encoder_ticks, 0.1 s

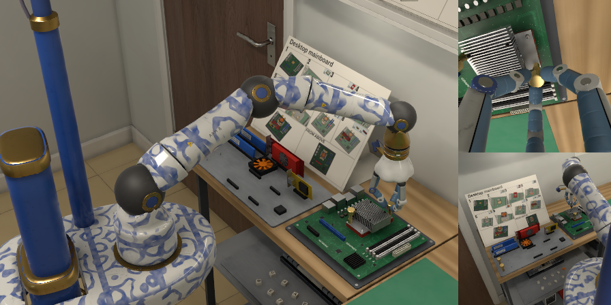R joints -14 62 -48 59 43 75 4, 662 -73 73, 0 0 -100, 85 -52 0, 14, tips 0 -13 146, 15 8 146, -12 9 146. Torso joints 537. Base. Camera -157 -1246 1212, 27 77 -57, 94 -35 -4
1885,2752,1501,2719,2535,2897,2098,14,0,-13,146,15,8,146,-12,9,146,537,0,0,2048

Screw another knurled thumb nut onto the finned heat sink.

1864,2766,1448,2730,2582,2907,2371,0,0,-5,142,2,3,140,-4,1,141,536,0,0,2048
